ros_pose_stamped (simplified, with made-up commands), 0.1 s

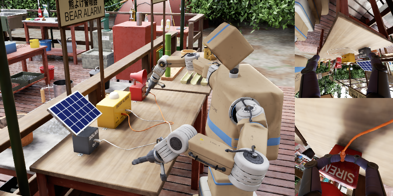R 386 -802 49, 35 -44 -83, 30 89 -34, 6, tips 0 -14 130, 0 9 131. L 377 251 161, 16 -76 -63, 98 21 0, 126, tips 0 75 146, 0 -74 147. Base. Camera 415 1303 811, -1 -93 -35, -100 2 -1
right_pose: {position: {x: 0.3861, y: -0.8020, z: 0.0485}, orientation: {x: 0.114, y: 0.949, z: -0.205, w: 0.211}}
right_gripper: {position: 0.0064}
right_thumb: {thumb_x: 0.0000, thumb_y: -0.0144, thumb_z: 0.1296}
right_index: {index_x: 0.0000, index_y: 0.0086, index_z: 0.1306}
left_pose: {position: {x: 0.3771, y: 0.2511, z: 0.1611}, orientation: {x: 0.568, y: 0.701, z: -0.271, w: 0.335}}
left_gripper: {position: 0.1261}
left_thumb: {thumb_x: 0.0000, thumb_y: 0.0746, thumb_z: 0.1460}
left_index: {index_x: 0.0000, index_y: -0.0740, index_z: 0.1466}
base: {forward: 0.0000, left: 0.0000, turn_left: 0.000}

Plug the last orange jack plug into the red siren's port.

right_pose: {position: {x: 0.3911, y: -0.8035, z: 0.0486}, orientation: {x: 0.110, y: 0.948, z: -0.204, w: 0.216}}
right_gripper: {position: 0.0000}
right_thumb: {thumb_x: 0.0000, thumb_y: 0.0056, thumb_z: 0.1146}
right_index: {index_x: 0.0000, index_y: -0.0214, index_z: 0.1036}
left_pose: {position: {x: 0.3771, y: 0.2511, z: 0.1611}, orientation: {x: 0.567, y: 0.701, z: -0.272, w: 0.336}}
base: {forward: 0.0001, left: 0.0000, turn_left: 0.000}
